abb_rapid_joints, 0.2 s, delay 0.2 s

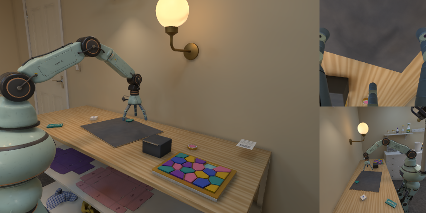R joints 9 52 72 -2 53 12, 611 -107 116, -1 -4 -100, 94 -34 0, 142, tips 0 -82 147, 71 41 147, -71 41 147. Torso joints 321. Base. Camera -329 -978 493, 79 57 -23, 59 -81 2
MoveAbsJ [8.9,51.9,71.6,-2.2,53.0,12.5], vmax, fine, tool0;
g_MoveTo 142.1;
Set_thumb [0.0,-82.1,146.7];
Set_index [71.3,40.7,146.6];
Set_middle [-70.8,41.1,146.6];
Set_torso [320.7];
Set_base [0.0,0.0,0.0];

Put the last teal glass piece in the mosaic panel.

MoveAbsJ [0.3,58.9,57.3,-0.6,58.9,26.2], vmax, fine, tool0;
Set_thumb [0.0,-82.2,145.8];
Set_index [71.3,40.6,146.7];
Set_middle [-70.7,41.2,146.6];
